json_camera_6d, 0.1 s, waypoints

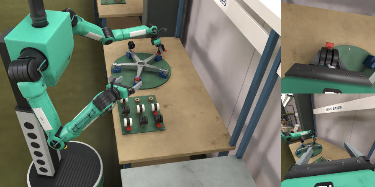R -51 -61 1423, 57 -47 67, 82 24 -52, 110. L 165 -350 2281, 40 67 63, 10 65 -75, 45. Base. Camera 1329, 3 -75 -66
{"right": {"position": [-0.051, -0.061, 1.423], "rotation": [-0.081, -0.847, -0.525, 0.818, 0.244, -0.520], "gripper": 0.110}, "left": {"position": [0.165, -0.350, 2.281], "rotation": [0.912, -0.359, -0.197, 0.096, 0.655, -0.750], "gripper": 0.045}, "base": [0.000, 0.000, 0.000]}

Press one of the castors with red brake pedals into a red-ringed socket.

{"right": {"position": [-0.051, -0.061, 1.423], "rotation": [-0.082, -0.847, -0.525, 0.818, 0.244, -0.521], "gripper": 0.110}, "left": {"position": [0.163, -0.338, 2.291], "rotation": [0.914, -0.350, -0.206, 0.086, 0.663, -0.744], "gripper": 0.030}, "base": [0.000, 0.000, 0.001]}
